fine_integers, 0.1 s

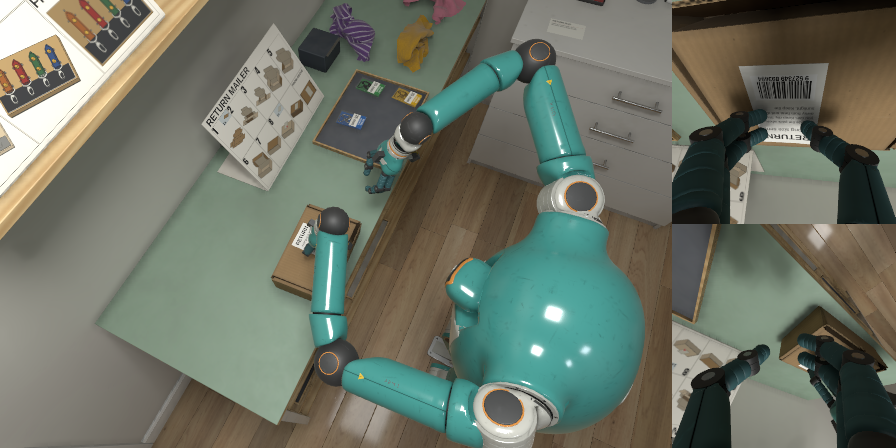R 476 -209 1028, 38 19 -91, -65 75 -12, 30, tips 0 -24 145, 12 23 146, -12 23 146. L 559 -21 945, 37 -11 -92, 8 99 -8, 36, tips 0 27 145, 12 -26 146, -12 -26 146. Base. Camera 239 362 2032, 24 -37 -90, -90 -44 -5
47627,-20923,102838,-9841,25188,532,2990,0,-2426,14508,1152,2265,14632,-1151,2283,14637,55912,-2115,94495,892,27570,-1346,3599,0,2705,14542,1151,-2630,14643,-1151,-2578,14645,0,0,0

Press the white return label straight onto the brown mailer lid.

47601,-20921,103056,-9832,25157,520,2995,0,-2434,14505,1151,2276,14627,-1152,2294,14632,58766,-1901,95197,860,27540,-1464,3649,0,2710,14544,1152,-2668,14702,-1151,-2564,14637,13,-10,1
